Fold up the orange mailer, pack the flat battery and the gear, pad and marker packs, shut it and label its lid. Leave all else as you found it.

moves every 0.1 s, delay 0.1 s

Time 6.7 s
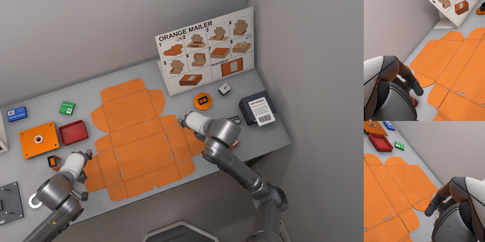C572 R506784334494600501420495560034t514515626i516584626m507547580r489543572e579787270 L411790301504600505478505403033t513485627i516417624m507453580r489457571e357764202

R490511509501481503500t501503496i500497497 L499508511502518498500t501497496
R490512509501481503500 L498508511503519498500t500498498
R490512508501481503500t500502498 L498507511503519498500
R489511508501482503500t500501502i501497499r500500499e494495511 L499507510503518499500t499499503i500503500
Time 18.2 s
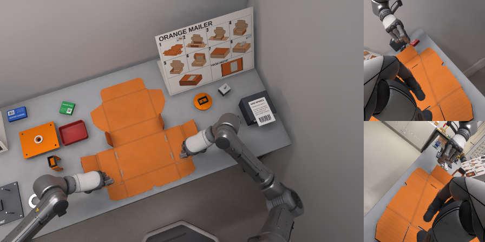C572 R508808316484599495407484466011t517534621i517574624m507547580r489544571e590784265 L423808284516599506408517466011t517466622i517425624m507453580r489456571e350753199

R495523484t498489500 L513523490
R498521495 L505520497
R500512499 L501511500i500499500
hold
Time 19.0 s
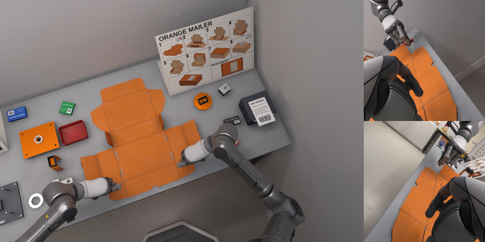C572 R507817310484599494407483466028t515520622i517581624m507547580r489544571e591787258 L428817281516598506408517466028t515480622i517419623m507453580r489456571e353758197

hold
L501500499
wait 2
L500499499
hold
R500505500 L501505499
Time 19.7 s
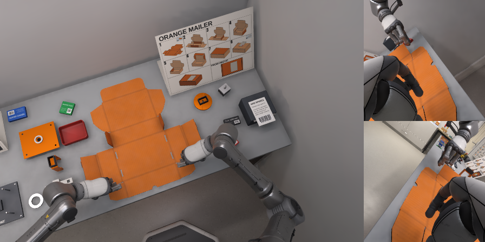C572 R507817310484599494407483466028t515520622i517581624m507547580r489544571e591787259 L428817280516598506408517466028t515480622i517419623m507453580r489456571e353758197

R500515500 L501515500
R499523500e492507494 L501522500
R498525499 L502524501
R496519498 L504519501
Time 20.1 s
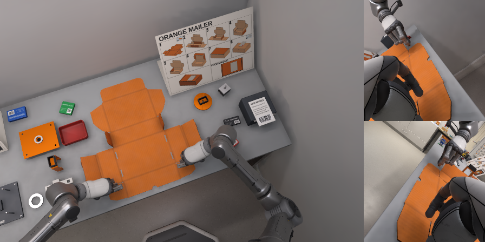C572 R507824310484599494407483466028t515520622i517581624m507547580r489544571e590789257 L428824281517598505408517466028t515480622i517419623m507453580r489456571e354761197

R495509497 L506510501
R494501497 L506502501
R494500497 L507501501
R494500497 L506501501
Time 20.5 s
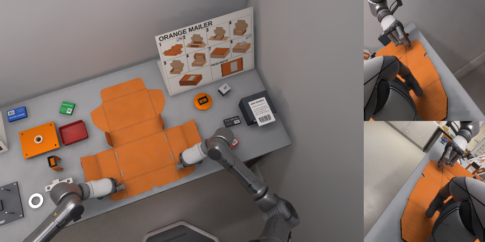C572 R505828309484599494407483466030t514518622i517581624m507547580r489544571e587790256 L430828282516599505408517466029t514481622i517419623m507453580r489456571e357764198

L504501501
R497499499t501505501 L503499501
R498494499t501506501 L503494500t501494501
R498490499t501508501 L503490500t501493501
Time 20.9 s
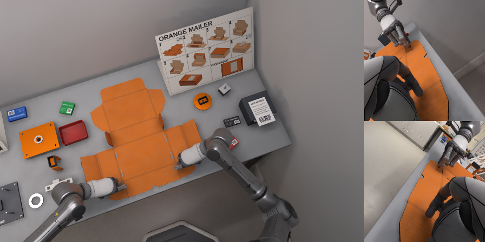C572 R504827309485599494407484466033t514515622i517581624m507547580r489544571e587790256 L431827282516599505408517466033t514485622i517419623m507453580r489456571e357764199

R498488498 L503487500t501492500
R496484497t502510499 L505484500t502491499
R492479496 L508479502t502490499
R488477495t502512498 L513477503t502489498
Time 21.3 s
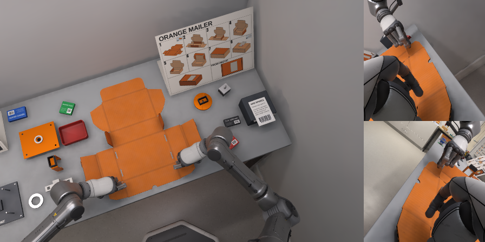C572 R503822309485599495407484466034t514515624i517581624m507547580r489544571e588790257 L431822282516599505408517466033t514485623i517419623m507453580r489456571e356763199

R484478493t502513498 L516478505t502487498
R481482492t503514497 L520481506t503486498
R478486491e485505506 L523485507t503486498
R476492490t502513498e482507503 L525491507t502486499
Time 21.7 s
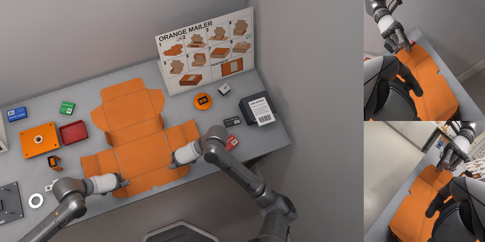C572 R497813307485599495407484466030t515518621i517581624m507547580r489544571e586789261 L437813285515599506408516466030t514482621i517419623m507453580r489456571e356762203

R475498489t502510500e482508501 L526498507
R477504489498500503500t500500503i501496500 L526505506501500497500t500499502i500503500
R479508491498500505500i500496499 L523512505502500495500t499504503i500505500
R482513492498500507500t499500501i501493498m500500498r500500498 L519517504502500494500t499504503i501507500
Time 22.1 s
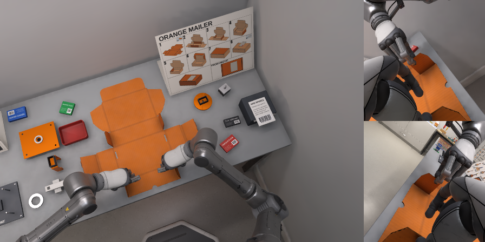C572 R487813303483598493408482466020t516527621i517579624m507547580r489544571e579792262 L447812288517598506408518466017t517470620i517420623m507453580r489456571e361765210

R483515493498500507500t500505499i501493498m500500497r500500497 L517516506503500493500t500502501
R487518495498500507500t500505499m500500497 L514518505503500492500i501506500
R491521497498500507500t500504499i500497500m500500498 L509522503503499493500
R496521499498501506500t500504500i500497500r500500499 L504521501503499494500i501507500
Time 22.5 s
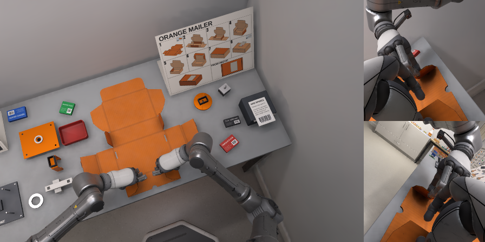C572 R480820301473596490410472467014t516530621i518572622m507547577r489544568e575795257 L454820291527596509410529467017t516474622i518427623m507453580r489456571e366772210

R499516499499501505500t500504500i500496500m500500499 L501516500502500496500i500504500
R500510499t500504500i501495499m500500499 L500510500501500498500i500504500
R501504500500500501500t500505499i501495499m500500499r500500499 Li500504500
R501489499501500497500t500503500e499500504 L500490499499500502500t499503503i500501502
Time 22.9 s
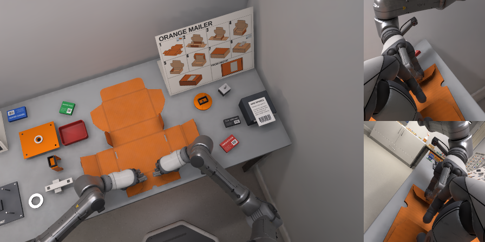C572 R479826301468594489412466468007t517534621i519567622m507547576r489544567e574797254 L455825291532594511412534467014t516473621i518432623m507453580r489456571e368775208

R502466497503500492500t499497501i499503501m500500502r500500501e501496513 L501468499497500507500t498509509i499490508
R509452489503500493500t499493502i499507502r500500504e508493511 L501455501495498512500t500500501i499493500
R520456477500500499500t498488501i498511502 L500459503493494515500t500500498i499491497
R527477470497500506500t498488501i498511501m500500502r500500503 L501471506492491515500t501497495i500497495
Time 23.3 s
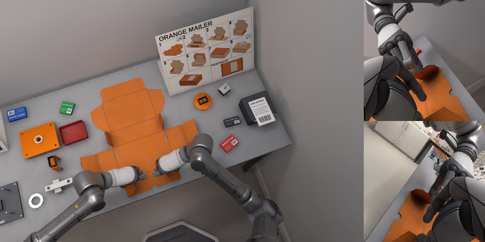C572 R482812298475596492409474467011t517532622i518571623m507547577r489544569e576795257 L454813292520598506409521464021t515477626i518427627m507453580r489456571e366771212

R527503470496499511500t498490500i498509500m500500503 L501480507492490514500t500503497i499493498
R519521478496499510500i499505500 L501486508491489514500t499507500i499492500
R508527490497500506500e503505476 L500489509491488514500t498510505i499490505
R501521498498500503500i500501500 L499490510491488514500t498511508i500490508
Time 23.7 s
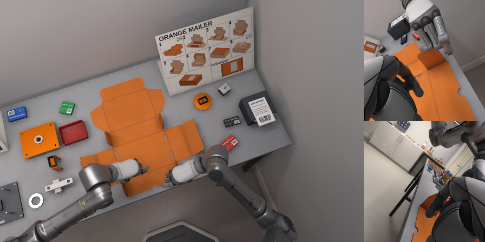C572 R491814288463592487413461468028t515520622i517581623m507547580r489544571e586795244 L453805294499600495414497449028t515480623i516418624m507453580r489456571e369766224

R499510500 L499491509492489514500t497513510i500491510
R500502499 L501491508492489513500t498511507i500491507
L501491508492489513500t498510503i500490503
L501492508491489513500t499508501i500489501
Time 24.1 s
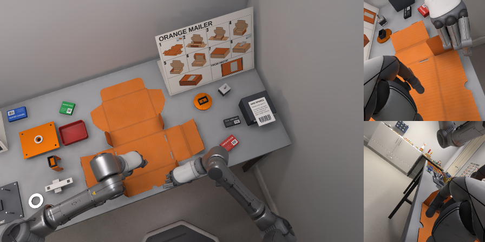C572 R491818288462591486414459469029t515520622i517582623m507547580r489544571e585796241 L452802298483597481427474437050t511495634i516404635m507453580r489456571e374762237

L501494509491488513500t498509500i500489500
L501497509491487513500t498511499i500490499
L501500508491487512500i500493499
L503504507491487510500
